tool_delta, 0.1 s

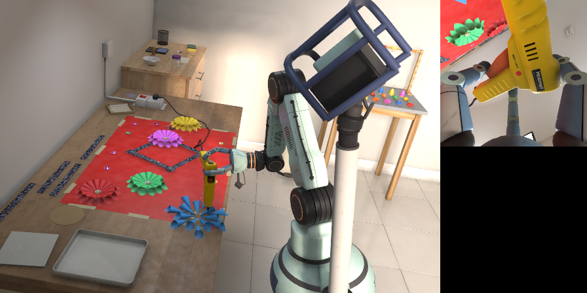R 49 786 1398, -99 13 -11, -6 -87 -49, 79, tips 0 -52 146, 63 35 147, -17 8 146. Base. Camera 1722, 6 45 89, 99 -13 0

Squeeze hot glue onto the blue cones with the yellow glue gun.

R500500500500500500486t500510499i492495502m507494497
